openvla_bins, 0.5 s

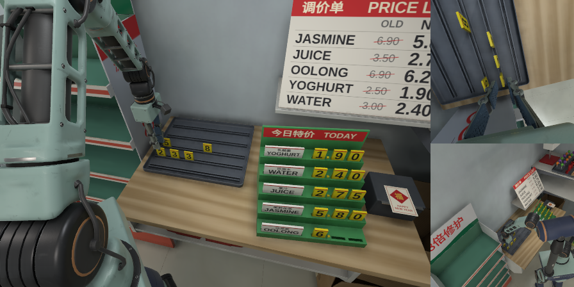R -213 -9 860, 6 73 68, -25 67 -70, 26. Base. Camera 658, -5 -73 -68

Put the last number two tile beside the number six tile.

128 130 130 128 128 128 48 128 128 128
